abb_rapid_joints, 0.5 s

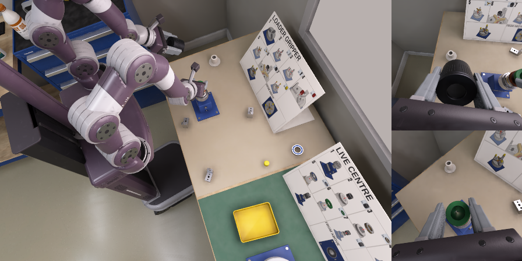R joints -18 6 52 112 148 34 8, 409 -8 208, 49 47 -73, 69 -73 0, 45. L joints -3 -7 37 135 -1 -27 168, 404 169 274, 66 -4 -75, -22 -96 -14, 58. Torso joints 837. Base. Camera 242 -560 1085, 6 39 -92, 87 -48 -15
T_ROB_R: MoveAbsJ [-17.7,5.6,52.1,112.5,148.1,34.4,7.9], vmax, fine, tool0;
T_ROB_R: g_MoveTo 44.7;
T_ROB_L: MoveAbsJ [-3.2,-6.5,37.4,134.7,-0.6,-27.4,167.7], vmax, fine, tool0;
T_ROB_L: g_MoveTo 58.0;
Set_torso [837.2];
Set_base [0.0,0.0,0.0];

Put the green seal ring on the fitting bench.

T_ROB_R: MoveAbsJ [-4.7,2.4,46.3,117.3,136.3,32.0,14.5], vmax, fine, tool0;
T_ROB_R: g_MoveTo 34.8;
T_ROB_L: MoveAbsJ [-3.2,-6.6,37.3,134.8,-0.5,-27.3,167.6], vmax, fine, tool0;
T_ROB_L: g_MoveTo 47.9;
